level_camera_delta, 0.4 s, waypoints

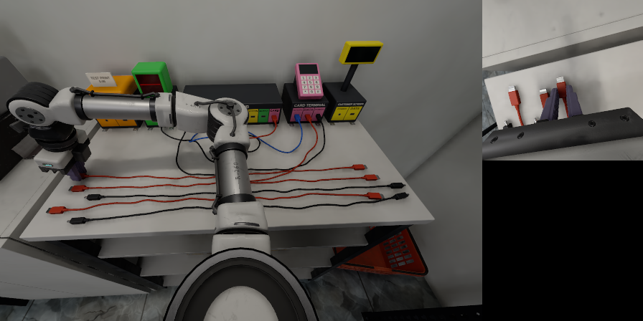R -453 405 309, -30 95 -1, -4 0 100, 16. Base. Head 0 49. Camera 429, 0 75 66, 100 0 0

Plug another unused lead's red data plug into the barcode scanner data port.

R521453512500525500485 B500500500 E500499
